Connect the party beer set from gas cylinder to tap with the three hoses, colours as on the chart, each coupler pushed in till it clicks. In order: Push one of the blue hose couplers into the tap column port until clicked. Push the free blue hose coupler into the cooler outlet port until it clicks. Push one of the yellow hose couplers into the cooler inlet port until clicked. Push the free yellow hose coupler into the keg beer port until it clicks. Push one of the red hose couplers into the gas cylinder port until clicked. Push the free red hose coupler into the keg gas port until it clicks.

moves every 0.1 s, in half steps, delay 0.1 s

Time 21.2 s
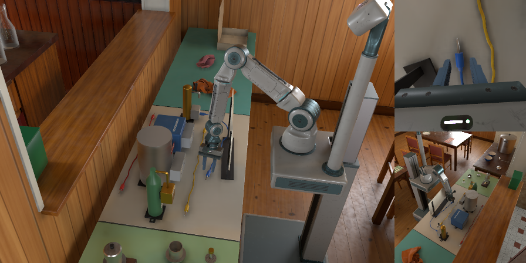C536 R522821598494598480405500532035e545679625

R499520503
R500512500
hold
hold
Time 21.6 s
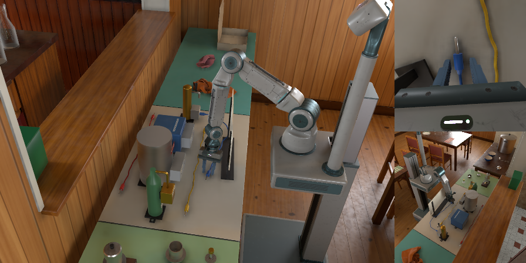C536 R522824598493598480405500532035e544681625

hold
R500500500500500500465
hold
hold
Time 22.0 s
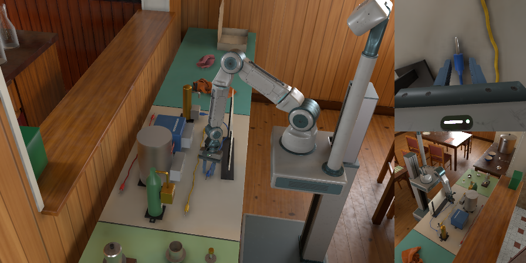C536 R522825598493598480405500532017e544681624

hold
R500494500
R501472502
R499450510502506499500
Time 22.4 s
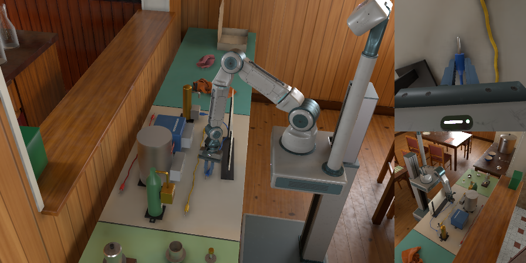C536 R522824598493598480405500532016e544681625

R495432540504522495500
R490430568506540494500
R487450590507554492500
R486474597508560491500
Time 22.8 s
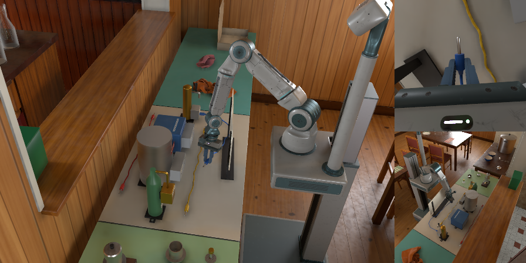C536 R521810608493599485414501551016e553670628

R485490600506562490500
R485496600505562493500
R489502598502564495500
R491506594502564499500
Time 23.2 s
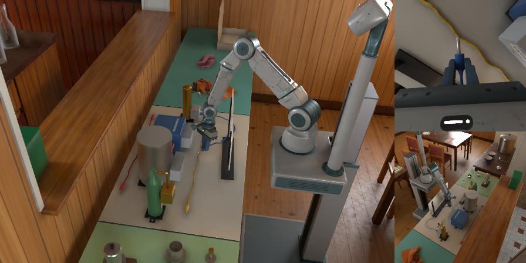C536 R518808629494600492445503583016e557668633

R495506593502562503500
R497506589500562509500
R498508582501560513500
R498508574503554514500
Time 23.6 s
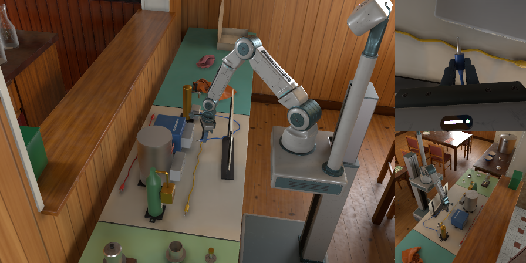C536 R516810648488599496488502599016e560671639

R499504556504540511500
R501502534502528508500
R501500518502514503500
R500500504
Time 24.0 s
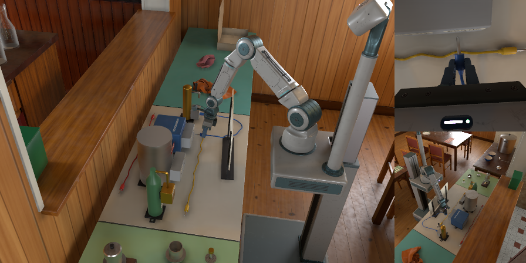C536 R516811658481598503516500599016e562672642

hold
hold
R497502506
R493504513
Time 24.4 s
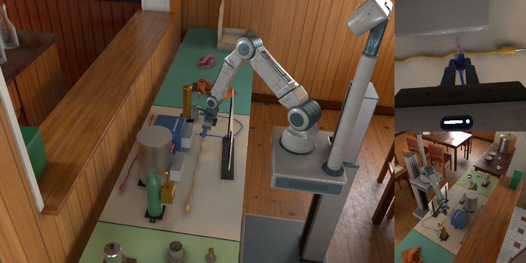C536 R516811658481598503516500599016e562672642

R491504512
R488502507
R488500502
R487498501
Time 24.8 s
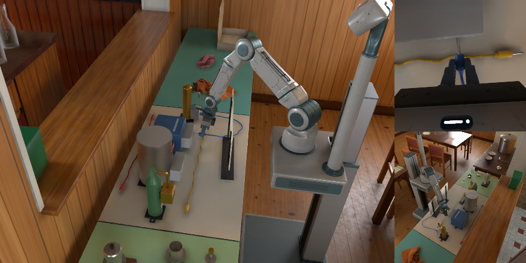C536 R514811660481598503515500599016e562674643

hold
hold
hold
R499500498
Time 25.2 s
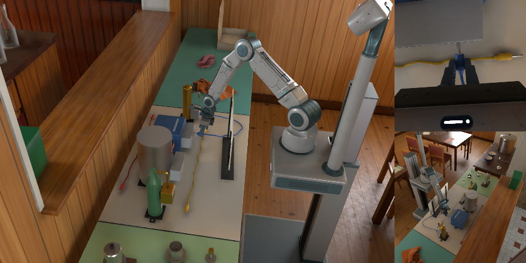C536 R513811661481598503516500599016e561674643

hold
hold
R493500499
R485500502
R479500503
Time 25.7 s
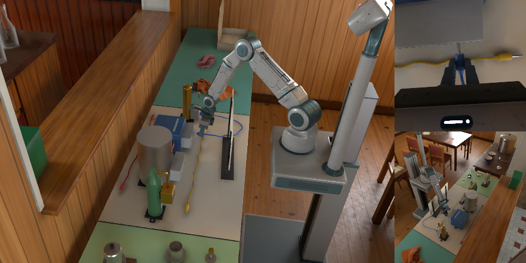C536 R512811661481598503516500599016e561674642

R474500503
R474500503
R474500503
R470502503
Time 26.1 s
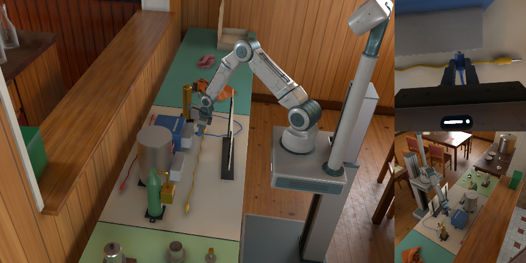C536 R510811661482598503516500599016e559676642

R465502504
hold
R484500500
hold
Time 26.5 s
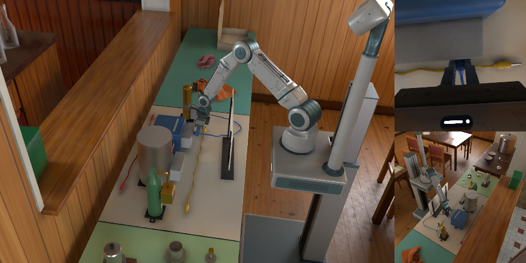C536 R507811662482598503516500599016e558677642

hold
R493500499
R501500497
R502500496
R503500498
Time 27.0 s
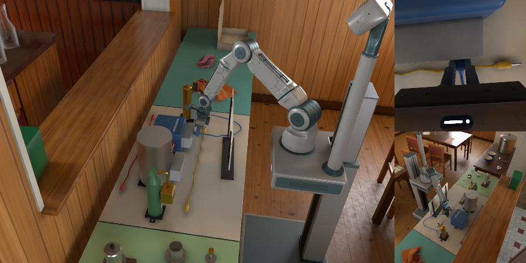C536 R507811662481598503516500599016e558676641

hold
hold
R500500500500500500500
hold
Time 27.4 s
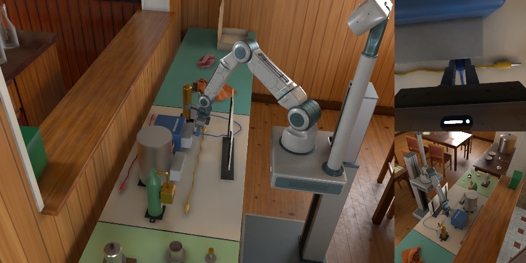C536 R507811662481598504516500599016e558676642

hold
hold
R502500499500500500520
hold
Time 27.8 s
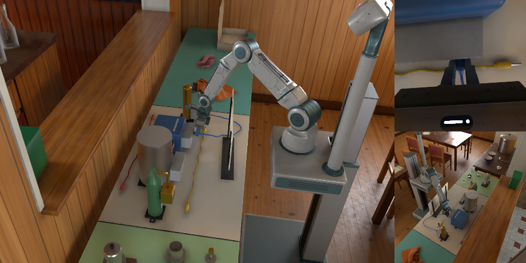C536 R507811662481598504516499599025e559676642

hold
hold
R503490501
R512470498498498501500
R520450486500494500500
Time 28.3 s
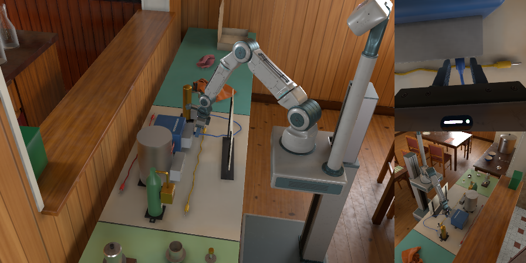C536 R508811662481598504516499599036e559676642

R521438465500488500500
R514440435502478499500
R505454407504468500500
R496472387504460500500
